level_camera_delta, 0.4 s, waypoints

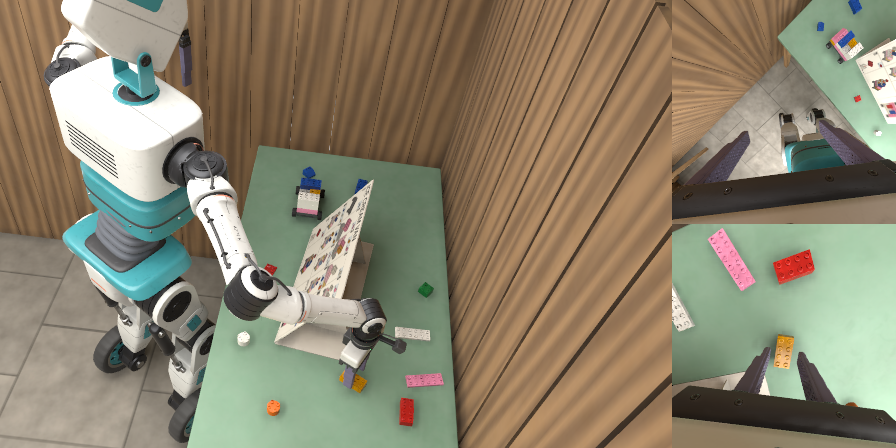R 199 1399 778, 0 100 0, -54 0 -84, 50. L -335 987 1410, 0 100 0, 78 0 -62, 128. Base. Camera 2182, 8 74 67, 99 -11 0

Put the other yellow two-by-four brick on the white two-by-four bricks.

R500525501500500500500 L500500500 B500500500
